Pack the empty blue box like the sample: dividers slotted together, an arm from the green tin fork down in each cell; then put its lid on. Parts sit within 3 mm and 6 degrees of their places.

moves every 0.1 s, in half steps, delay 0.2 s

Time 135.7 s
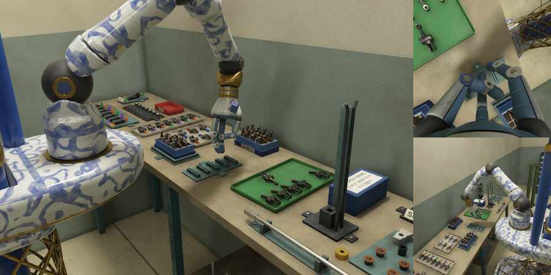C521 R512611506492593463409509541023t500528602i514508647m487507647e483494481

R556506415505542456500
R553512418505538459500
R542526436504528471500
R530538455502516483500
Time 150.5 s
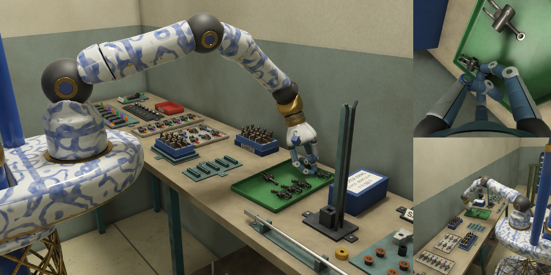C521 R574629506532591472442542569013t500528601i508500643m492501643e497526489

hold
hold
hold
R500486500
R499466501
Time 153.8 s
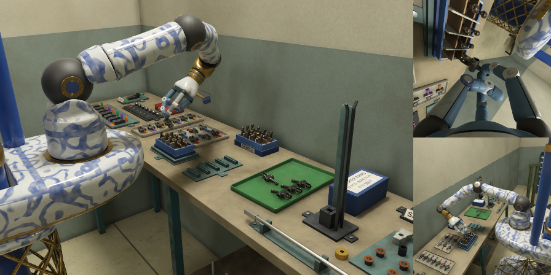C521 R460600564436565460444424466014t500528600i507503644m491504644e486530514

R500520500
hold
hold
hold
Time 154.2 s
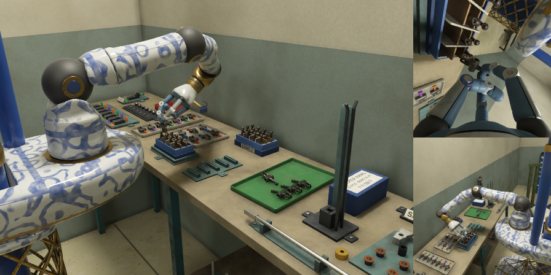C521 R458604565432561459449420467014t500528600i507503644m491504644e486536516

hold
R503502500497502497500t500499499i494500497m506499497
R503508500494502497500
R504518501494502497500
R504526504
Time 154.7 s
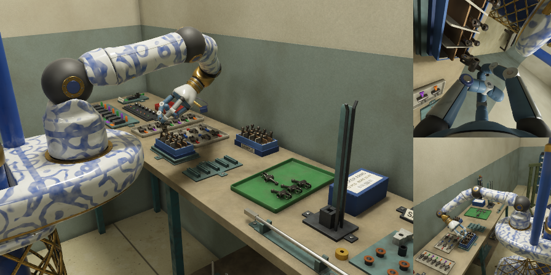C521 R459605565432561458448420469014t500527599i508503644m491504644e486536517

R510524509499502499500t500499500
R513520512i495500498m504500498
R509514508
R503512503
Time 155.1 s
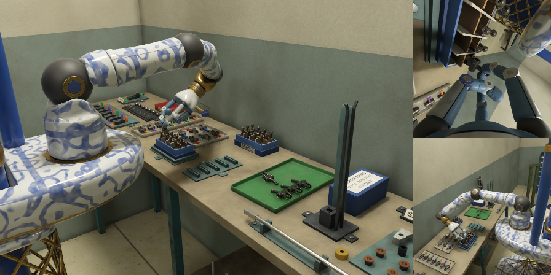C521 R461610566432560458447420471014t500526599i508503644m491504644e484541520

R504510498
R508510497
R507508495
R503510497
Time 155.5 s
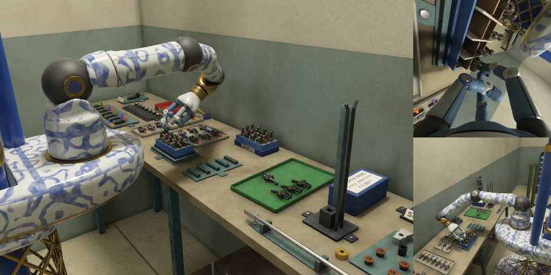C521 R462613567432560458447420471014t500526599i508503644m490504644e484544520

R500512500
R500512503
R502510504
R504508504
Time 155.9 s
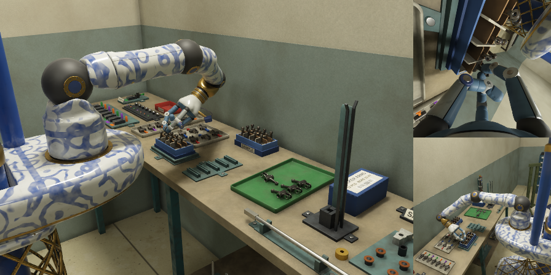C521 R462615566432560458447420471014t500526599i508503644m490504644e484545521

R507508507
R507508507
hold
hold
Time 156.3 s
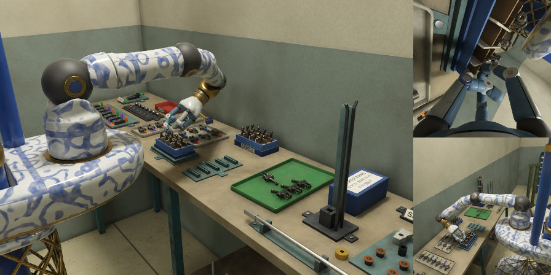C521 R463617568432560458447420471014t500526599i508503644m490504644e482548523

hold
hold
hold
Rt500501500i502501500m498501500
Rt500500498
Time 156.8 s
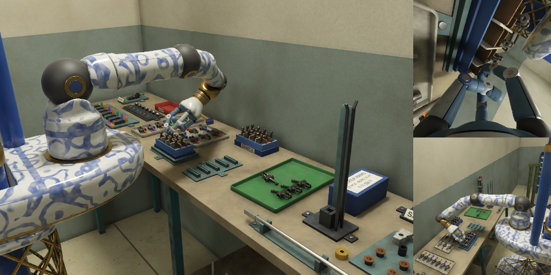C521 R464617568432560458447420471014t500526599i507503644m490504644e482548523

Rt500500499
Ri502501500m498501500
R500500500t500500499i502501500m498501500
Ri502501500m498501500
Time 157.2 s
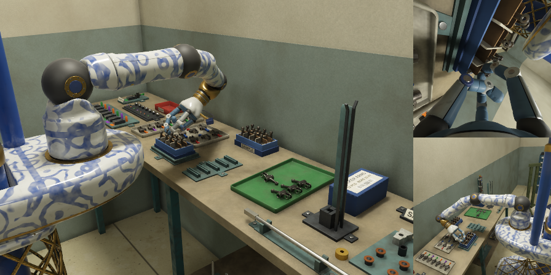C521 R464617568432561458447420471017t500526598i509504644m488505645e482548523

Ri502502500m498501500
hold
Rt500501501i502501500
Rt500501502i502501500
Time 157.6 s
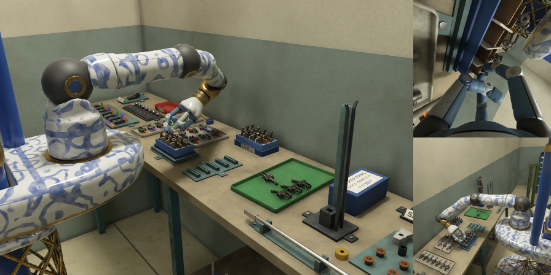C521 R464617568432561458447420471020t500526597i512505644m486506645e482548523

hold
hold
R506486505504500493500t500500501
R513470509509500484500i502501500
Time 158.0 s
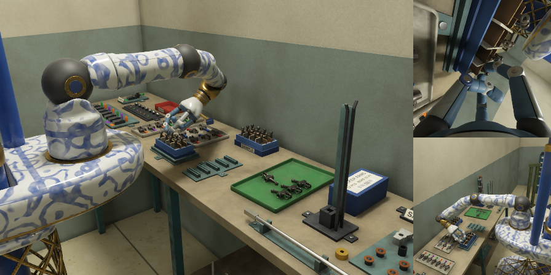C521 R464617568432561458447420471022t500527599i513506644m485507645e482548523

R516456504512504475500i501501501m501501500
R518452492510514471500i500501502m501501501
R528464472496536469500t500501500
R541482459480558471500t500501501m501500502
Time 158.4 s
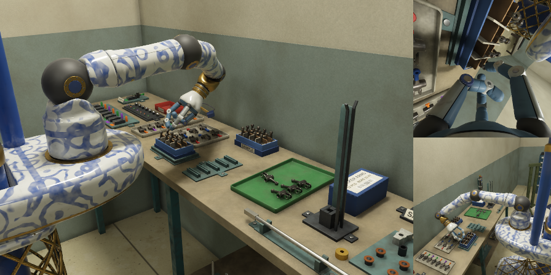C521 R466611569440571464436430468024t500527600i514507644m485507645e485533517

R547494451472570474500i499500501
R549498450469572477500t500500502
R550500448468572482500t500500502
R550502448467574483500e509464449
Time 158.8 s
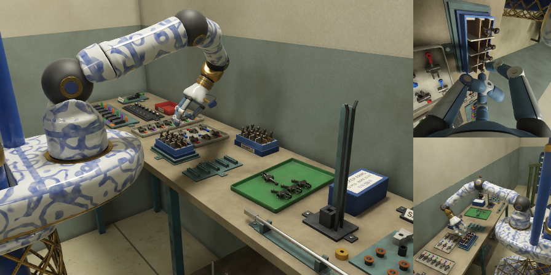C521 R475608561444580477417444508024t500528600i514508646m486508647e489520504

R549502450468576484500
R549502450468576487500
R550502448468574490500
R549502450469574493500
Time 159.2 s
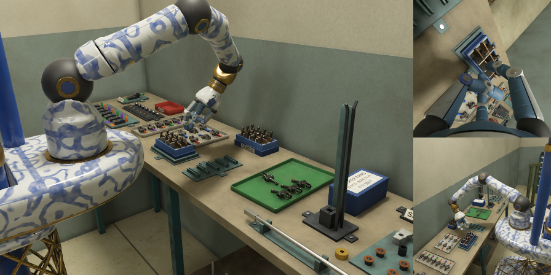C521 R486608551445583490432462563023t500528602i513508647m486507647e490512494

R549500450470576494500
R549502450470578497500
R550502448470576500500
R550502448470576503500
